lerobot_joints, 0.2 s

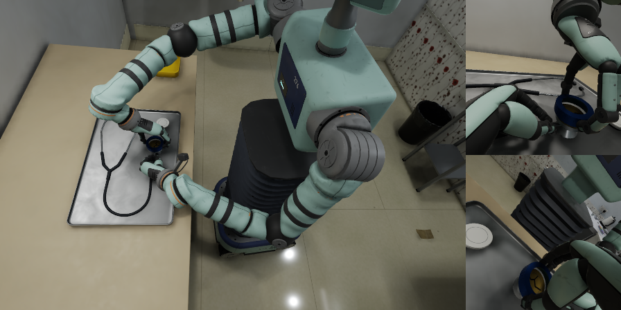R joints 80 19 -67 56 151 -127 -72, 469 -24 852, 0 0 -100, -98 19 0, 46, tips 12 10 105, 18 68 105, 3 68 106. L joints 18 14 -19 102 65 -58 48, 474 13 821, -9 -83 -54, -99 11 0, 0, tips 13 -35 105, 14 -47 106, 5 -38 52. Torso joints 231. Base. Camera 396 479 1561, -20 -51 -83, -98 16 13
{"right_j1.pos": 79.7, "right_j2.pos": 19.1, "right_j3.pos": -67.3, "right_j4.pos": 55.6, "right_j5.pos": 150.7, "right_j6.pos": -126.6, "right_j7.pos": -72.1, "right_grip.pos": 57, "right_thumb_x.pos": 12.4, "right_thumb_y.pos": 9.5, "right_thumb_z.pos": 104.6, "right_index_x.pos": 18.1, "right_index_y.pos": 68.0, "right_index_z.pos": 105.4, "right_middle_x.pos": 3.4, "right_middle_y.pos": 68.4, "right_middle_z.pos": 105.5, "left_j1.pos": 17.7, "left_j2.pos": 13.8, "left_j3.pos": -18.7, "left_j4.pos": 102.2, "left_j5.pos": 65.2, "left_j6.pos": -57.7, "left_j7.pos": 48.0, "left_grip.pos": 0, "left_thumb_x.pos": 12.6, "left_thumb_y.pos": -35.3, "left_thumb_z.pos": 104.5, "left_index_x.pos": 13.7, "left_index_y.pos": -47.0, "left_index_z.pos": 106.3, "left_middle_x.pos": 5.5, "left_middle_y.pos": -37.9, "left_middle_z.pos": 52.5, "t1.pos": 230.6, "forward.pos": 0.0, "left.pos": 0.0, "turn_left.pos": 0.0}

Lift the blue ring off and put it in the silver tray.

{"right_j1.pos": 77.3, "right_j2.pos": 23.8, "right_j3.pos": -65.0, "right_j4.pos": 62.4, "right_j5.pos": 146.5, "right_j6.pos": -116.7, "right_j7.pos": -65.1, "right_grip.pos": 38, "right_thumb_x.pos": 14.0, "right_thumb_y.pos": 27.1, "right_thumb_z.pos": 102.5, "right_index_x.pos": 17.5, "right_index_y.pos": 57.2, "right_index_z.pos": 104.0, "right_middle_x.pos": 3.7, "right_middle_y.pos": 60.8, "right_middle_z.pos": 104.3, "left_j1.pos": 17.7, "left_j2.pos": 13.8, "left_j3.pos": -18.7, "left_j4.pos": 102.2, "left_j5.pos": 65.1, "left_j6.pos": -57.7, "left_j7.pos": 48.0, "left_grip.pos": 0, "left_thumb_x.pos": 19.6, "left_thumb_y.pos": -76.2, "left_thumb_z.pos": 75.7, "left_index_x.pos": 24.3, "left_index_y.pos": -4.0, "left_index_z.pos": 74.5, "left_middle_x.pos": 5.5, "left_middle_y.pos": -37.4, "left_middle_z.pos": 53.1, "t1.pos": 230.6, "forward.pos": 0.0, "left.pos": -0.1, "turn_left.pos": 0.0}
